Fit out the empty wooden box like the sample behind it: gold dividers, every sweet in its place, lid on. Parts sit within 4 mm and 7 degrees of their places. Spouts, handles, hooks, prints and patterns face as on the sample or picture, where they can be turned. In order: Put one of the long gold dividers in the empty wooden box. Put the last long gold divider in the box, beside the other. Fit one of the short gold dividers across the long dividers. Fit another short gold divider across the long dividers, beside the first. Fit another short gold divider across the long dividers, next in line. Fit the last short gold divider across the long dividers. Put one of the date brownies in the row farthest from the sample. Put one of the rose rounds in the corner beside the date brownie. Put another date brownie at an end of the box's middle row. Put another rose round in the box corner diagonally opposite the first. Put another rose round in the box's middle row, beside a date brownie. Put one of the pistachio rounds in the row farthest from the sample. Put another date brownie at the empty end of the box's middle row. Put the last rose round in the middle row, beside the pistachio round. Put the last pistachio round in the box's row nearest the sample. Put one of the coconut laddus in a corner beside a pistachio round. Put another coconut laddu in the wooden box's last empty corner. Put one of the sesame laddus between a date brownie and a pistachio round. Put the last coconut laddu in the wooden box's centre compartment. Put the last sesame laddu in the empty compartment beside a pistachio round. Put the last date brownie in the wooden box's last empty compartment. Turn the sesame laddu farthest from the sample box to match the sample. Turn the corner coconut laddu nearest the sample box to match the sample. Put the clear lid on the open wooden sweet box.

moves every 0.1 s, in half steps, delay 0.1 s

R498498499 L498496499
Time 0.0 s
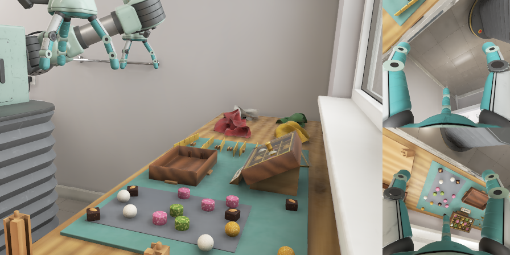C513 R439511436500600500538500593142t500418647i571541647m429541647e409471375 L446519593500600500462500407142t500582647i571459647m429459647e464475527

hold
hold
R496498499 L496498499
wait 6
B501503501
B503510503
B506520506
B509531509
B512541512
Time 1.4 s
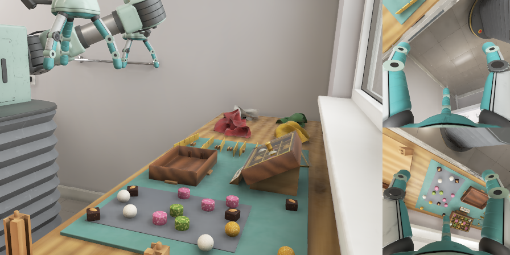C513 R442511440500600501536499593142t500418647i571541647m429541647e416471383 L447518597500600501464501407142t500582647i571459647m429459647e468475535

B514548515
B515553517
B516557518
B517560518
B517560518
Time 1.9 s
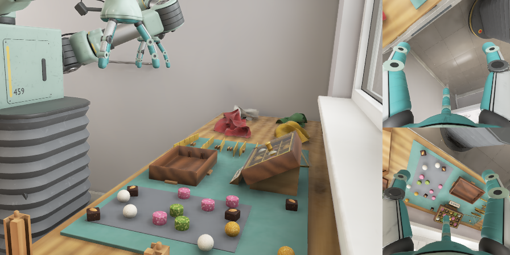C513 R462511470500600500531500595142t500418647i571541647m429541647e439471411 L458519627500600500469500405142t500582647i571459647m429459647e482475566

B516558518
B515554517
B514548515
B512541513
B510533510
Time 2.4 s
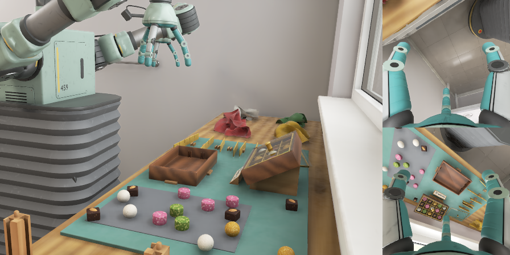C513 R480511501500600500525501597142t500418647i571541647m429541647e460471438 L466520657500600500475499403142t500582647i571459647m429459647e494475596

B507524507
B504513504
hold
hold
hold
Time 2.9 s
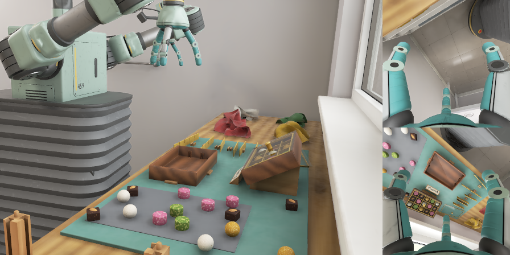C513 R485511510500600500523500597142t500418647i571541647m429541647e465471445 L468519666500600500477500403142t500582647i571459647m429459647e496475604

hold
hold
hold
hold
hold
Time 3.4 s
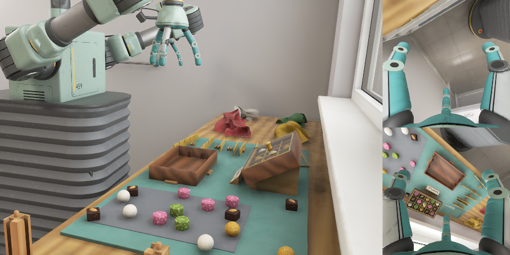C513 R485511511500600500523500597142t500418647i571541647m429541647e465471446 L468520666500600500477500403142t500582647i571459647m429459647e496475604

hold
R492498488t500507500i494496500m506496500 L496496495t500492500i493504500m507504500
R487498477t500512500i490494500m510494500 L499498496500498500500t500488500i489506500m511506500
R478498452t500511500i490494500m510494500 L502498491500496500500t500489500i490506500m510506500
R466498427t500509499i491495499m509495499 L502498487500494500500t500491500i491505500m509505500
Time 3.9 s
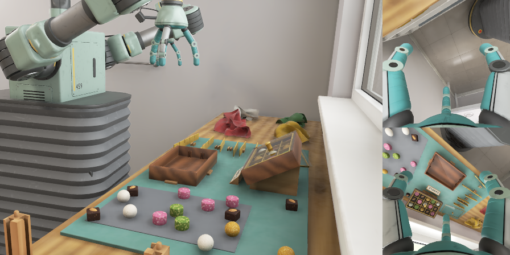C513 R484511508500600500523500597129t500427647i563536647m437536647e463471442 L468519666500600500477500403129t500573647i563464647m437464647e496475603

R455498398t500506500i491495500m509495500 L504496478500490500500t500494500i490506500m510506500
R447498382t500505500i490495500m510495500 L504496472500488500500t500495500i490506500m510506500
R442498375t500506500i490494500m510494500 L507496467500486500500t500495500i491505500m509505500
R442498375t500507500i490494500m510494500 L508498464500484500500t500493500i490506500m510506500
R442498375t500508500i490494500m510494500 L513498459500480500500t500492500i490506500m510506500
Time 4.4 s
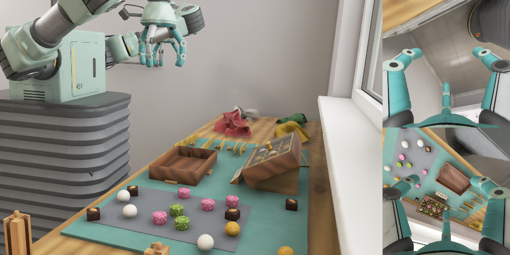C513 R475511485500600500523500597101t500438647i549528647m451528647e449474420 L470519660499600500485500401102t500563647i549472647m451472647e497475598

R442498375t500508500i490494499m510494499 L514498454500478500500t500492500i490506500m510506500
R444498375t500508500i490494495m510494495 L514498450500476500500t500492500i490506500m510506500
R444498373t500508500i490494491m510494491 L516496447499476498500t500492500i490506500m510506500
R442504373t500509500i488493487m512493487 L515496445499474498500t500491500i489506500m511506500
R442512375t500511495 L515496445500474500500t500490500i489506500m511506500
